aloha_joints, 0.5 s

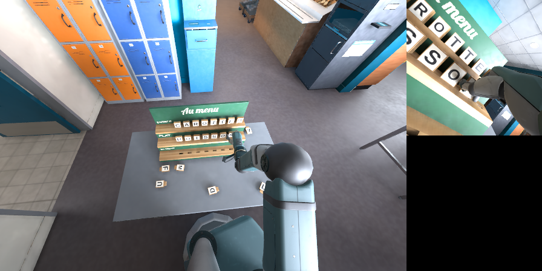R joints -67 56 111 -63 0, 295 595 107, 24 58 -77, 31 71 63, 0, tips 55 56 112, 21 43 63, 4 49 120. Torso joints 710. Base. Head 70 58. Camera -36 238 828, 18 50 -84, 94 -34 0
[-1.171, 0.976, 1.933, -1.097, 0.007, 0.00, 0.055, 0.056, 0.112, 0.021, 0.043, 0.063, 0.004, 0.049, 0.120, 0.710, 0.000, 0.000, 0.000, 1.220, 1.005]

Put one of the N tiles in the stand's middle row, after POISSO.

[-1.172, 0.976, 1.932, -1.096, 0.006, 0.00, 0.062, 0.036, 0.117, 0.021, 0.042, 0.063, 0.003, 0.054, 0.124, 0.710, 0.000, 0.000, 0.000, 1.218, 1.005]
